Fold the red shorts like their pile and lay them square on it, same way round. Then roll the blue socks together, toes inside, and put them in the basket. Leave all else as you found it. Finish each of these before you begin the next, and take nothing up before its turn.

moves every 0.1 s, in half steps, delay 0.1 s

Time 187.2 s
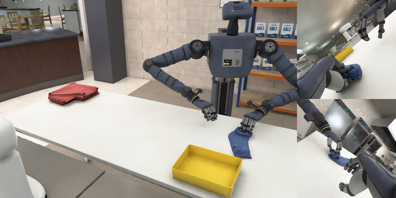C524 R587681582531588465559453434038t515520624i521573626m504573625r487574622l472576609e498619657 L628690561454582467567557548004t514463624i520443627m501446627r487451623l472451609e739653621

L502502500502500498500t507457475i498530486
L505494508505500493500m502518491
L508486519511500487500e517462470
L511484525512500485500e519456468
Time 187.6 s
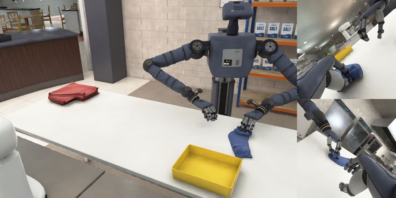C524 R587681582531588465559453434038t515520624i521573626m504573625r487574622l472576609e498619657 L630689563459586470570551550004t517464624i522444627m507446627r487451623l472451609e741649618

L515488526515500486500
L518492532515500488500
L520494534515498488500
L518494534515498488500
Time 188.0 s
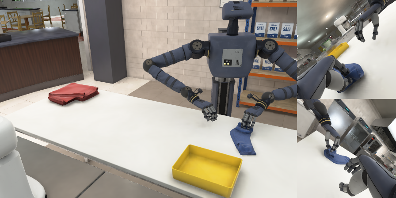C524 R587681582531588465559453434038t515520624i521573626m504573625r487574622l472576609e498619657 L634687570467592479574539555004t516464625i522445627m507446627r487452622l472451609e744642615

L515494528515500488500
L508494517515500488500
L505494506515496488500
L500492500519494488500
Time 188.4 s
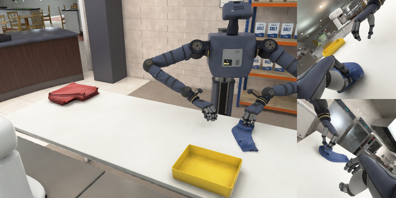C524 R587681582531588465559453434038t515520624i521573626m504573625r487574622l472576609e498619657 L636686575475596488576526560003t516464625i522445627m507446627r487452622l472451609e745638612

L495490494521494490500
L495488491521492490500
L495490491521492490500
L493488491521492490500
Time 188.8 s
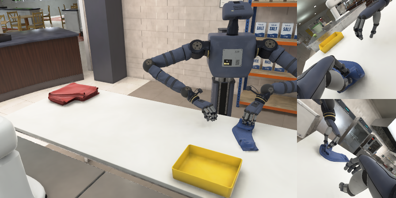C524 R587681582531588465559453434038t515520624i521573626m504573625r487574622l472576609e498619657 L636684574483599503574511567003t516464625i522445627m507446627r487452622l472451609e741635605

L495488489519492490500
L494490487519492490500
L492492485519490490500
L490490483519488492500
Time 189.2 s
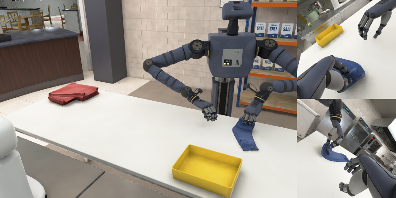C524 R587681582531588465559453434038t515520624i521573626m504573625r487574622l472576609e498619657 L634682571490598516569495572003t516464624i522445627m507446627r487452622l472451609e735633598

L490490481519488490500
L489492477519490490500e468484467
L489492475519490490500
L489494475519490490500
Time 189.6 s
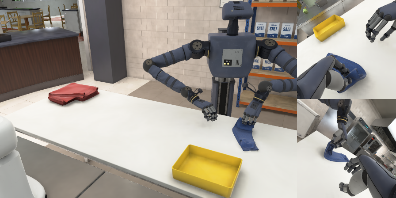C524 R587681582531588465559453434038t515520624i521573626m504573625r487574622l472576609e498620657 L632680567495595530562480576003t516464624i522445627m507446627r487452622l472451609e729630592

L487494477519490490500
L487496477519490490500
L487500477519488488500
L490502479517488488500
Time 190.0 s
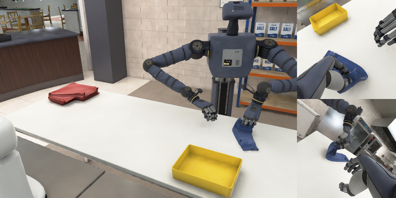C524 R587681582531588465559453434038t515520624i521573626m504573625r487574622l472576609e498619657 L629679562500589545553462576003t516464624i522445627m507446627r487452622l472451609e720629587

L490504479517490488500
L490506479517490486500
L488508479517490486500
L488508479515490486500
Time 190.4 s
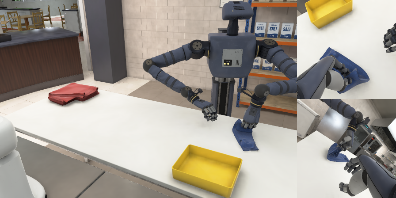C524 R587681582531588465559453434038t515520624i521573626m504573625r487574622l472576609e498619657 L628680559504584554544450574003t515464624i522445627m507446627r487452622l472451609e711628583

L490508479515490486500
L492508481517490486500
L492508481517490486500
L490508481514490484500
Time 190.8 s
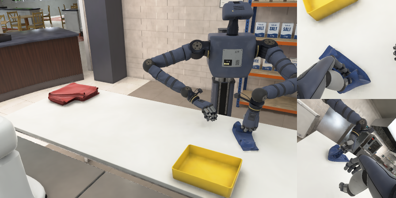C524 R587681582531588465559453434038t515520624i521573626m504573625r487574622l472576609e498619657 L626682555508576565533437570003t515464624i522446627m507446627r487452622l472451609e701627580

L490510481512490483500
L492512483514490482500
L492512485514492482500
L494512485512492483500
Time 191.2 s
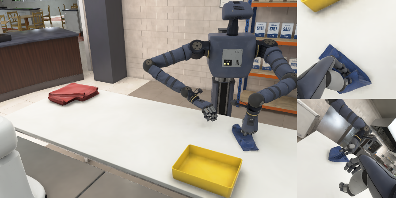C524 R587681582531588465559453434038t515520624i521573626m504573625r487574622l472576609e498619657 L624684551513566574517425564003t515464624i522446627m507446627r487452622l472451609e688625579

L494512485512492485500
L497508490507494491500
L498502498502498496500
hold
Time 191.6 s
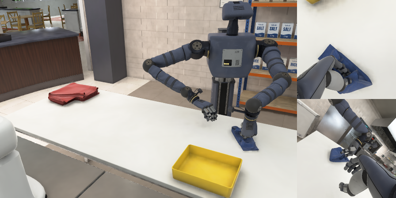C524 R587681582531588465559453434038t515520624i521573626m504573625r487574622l472576609e498619657 L623685549514562577511421561003t514464624i522446627m507446627r487452622l472451609e680624579

L502500500500500500500
hold
L500500500
hold
hold
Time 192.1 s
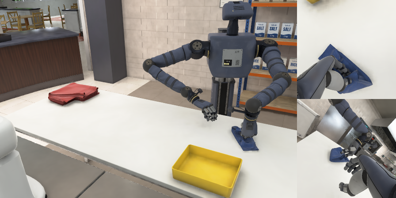C524 R587681582531588465559453434038t515520624i521573626m504573625r487574622l472576609e498619657 L623685549514562577511421561003t514464624i522446627m507446627r487452622l472451609e680624579

hold
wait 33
L500490496496500500500t506460479i497524488m498515492r500499500l500498501
L499480490490500501500t503480492i498507496m498500497r500488501l497489502
L498478486486500504500t501510500i499484499m499485499r498472502l498476502
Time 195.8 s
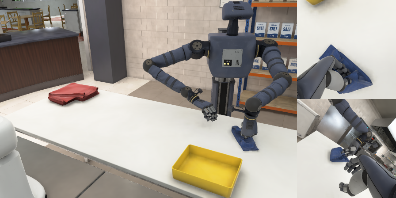C524 R587681582531588465559453434038t515520624i521573626m504573625r487574622l472576609e498619657 L623683548514565575511424564004t513464624i521445627m501445627r487449623l471448610e681623578

L496482486484500504500t502524501i500478500m501475499r499474500l501471500
L499484488482500504500t502528500i500478498m502479498r501484499
L499484494482500502500t501518500i500485499m501487499r502491498e526488495
L500486498482500502500t500505499i500494499m501496499l501496499e528486495
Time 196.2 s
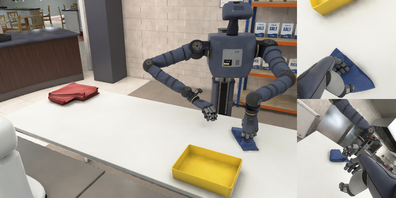C524 R587681582531588465559453434038t515520624i521573626m504573625r487574622l472576609e498619657 L623680545512574566513433573052t515488624i521421625m504420625r487423623l472419610e686621577

L500486502482500504500
L500486504482500504500r500499499
L501486506482500504500t500499500
L501486508484500504500
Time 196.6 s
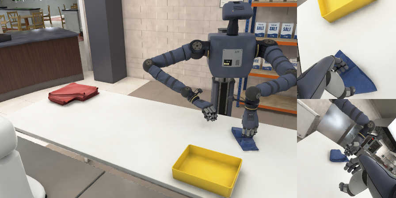C524 R587681582531588465559453434038t515520624i521573626m504573625r487574622l472576609e498619657 L622677546510583555515444581053t515487624i521419625m504419625r487419621l473417609e693619577

L503486508484500502500
L501486508482500502500
L503488508482500504500
L503490510482500504500
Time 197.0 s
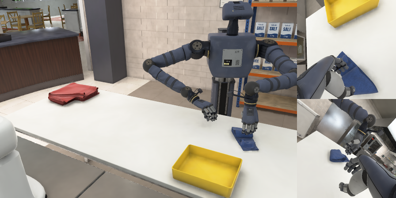C524 R587681582531588465559453434038t515520624i521573626m504573625r487574622l472576609e498619657 L623675547508589544516455588053t515487624i521419625m504419625r487419621l473417609e698619577

L503492510482500504500
L501494510484500504500
L501494512484500502500
L502494514482500502500
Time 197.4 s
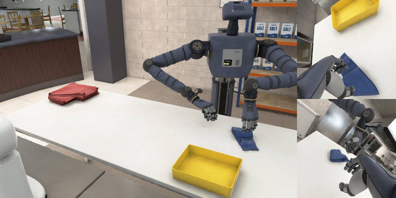C524 R587681582531588465559453434038t515520624i521573626m504573625r487574622l472576609e498619657 L623673549506594532517467593053t515487624i521419625m504419625r487419621l473417609e703619578

L504496514482500502500
L504498516482500504500
L504496516482500504500e514496502
L502496518484500502500
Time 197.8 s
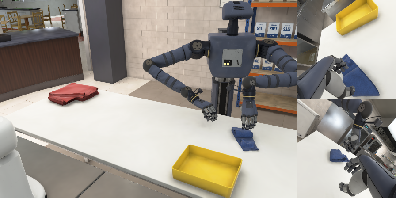C524 R587681582531588465559453434038t515520624i521573626m504573625r487574622l472576609e498619657 L624673551503598519517481597053t515487624i521419625m504419625r487419621l473417609e707619579

L502496520484500502500
L504498522482500504500
L504498522482500504500
L504498522482500502500
